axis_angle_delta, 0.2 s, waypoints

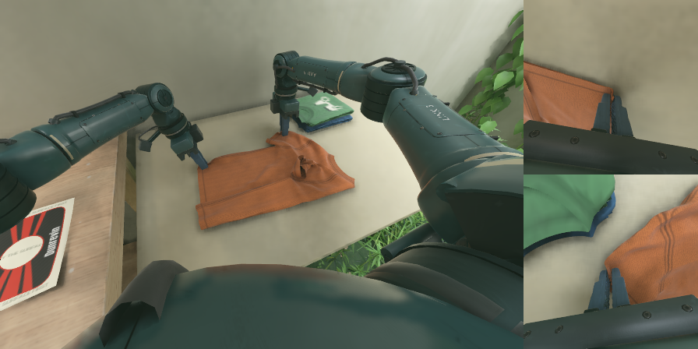R 589 -346 14, -11 1 -99, -99 12 11, 6. L 548 -51 16, -12 -27 -96, 99 -12 -8, 5. Base. Head -25 48. Camera 100 -33 428, 61 -28 -74, -42 -91 0

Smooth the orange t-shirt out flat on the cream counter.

right position: -0.1 0.0 -0.2; rotation: 0.35 0.89 0.29 0.1; gripper: 0.1
left position: -0.3 0.0 -0.3; gripper: 0.0
base: 0.0 0.0 0.0
head: 0.1 0.0
